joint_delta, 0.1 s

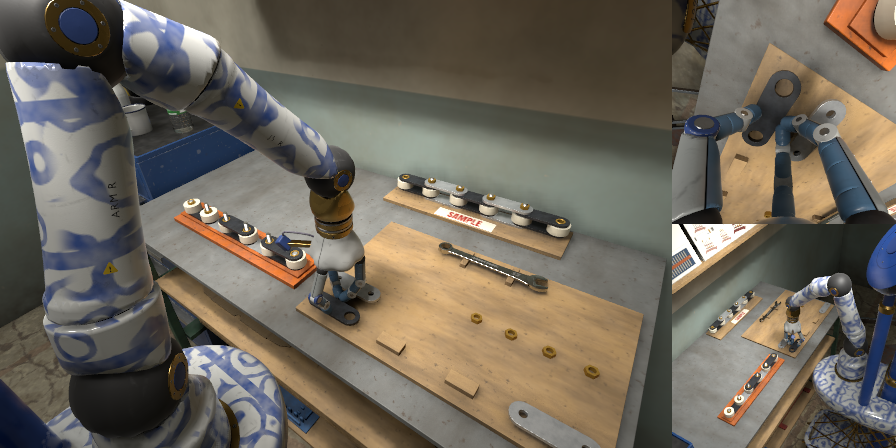R joints -40 13 -46 129 15 42 -16, 394 -14 38, 1 0 -100, 100 -1 1, 16, tips 0 -37 146, 5 1 145, -5 1 146. Torso joints 474. Base. Camera 29 -342 542, 61 54 -58, 63 -78 -7

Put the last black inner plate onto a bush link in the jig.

R500500500501500499500517t500527489i469483470m533483469 B500500500
